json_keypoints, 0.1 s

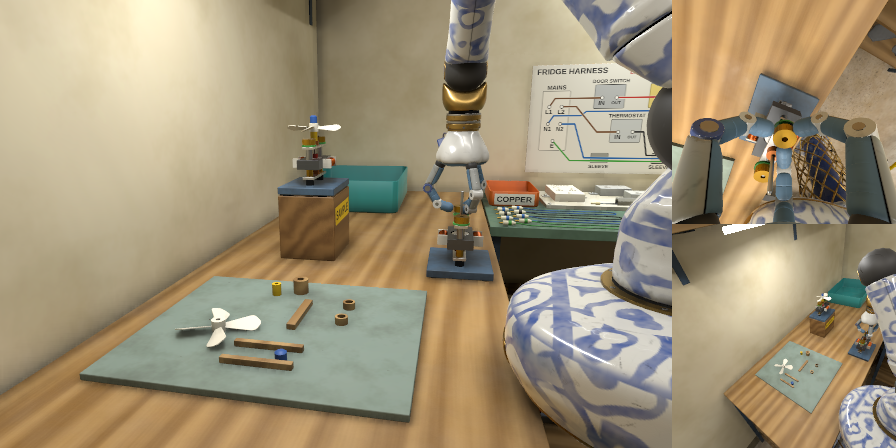R 337 -341 96, -1 -2 -100, -100 -5 1, 25, tips 0 -21 132, 18 10 132, -18 10 132. Base. Camera 211 558 290, 37 -90 -24, -92 -38 -1
{"arm": {"points": [337.8, -338.2, 215.5, 359.1, -339.5, 95.3, 314.1, -341.7, 95.8], "thumb": [0.0, -20.7, 132.1], "index": [18.0, 9.6, 132.2], "middle": [-17.7, 10.2, 132.1]}, "base": [0.0, 0.0, 0.000]}

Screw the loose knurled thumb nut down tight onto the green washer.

{"arm": {"points": [337.1, -339.2, 224.1, 358.0, -331.1, 104.1, 316.3, -348.2, 104.2], "thumb": [0.0, -20.9, 132.2], "index": [18.5, 10.2, 132.2], "middle": [-17.9, 10.2, 132.0]}}
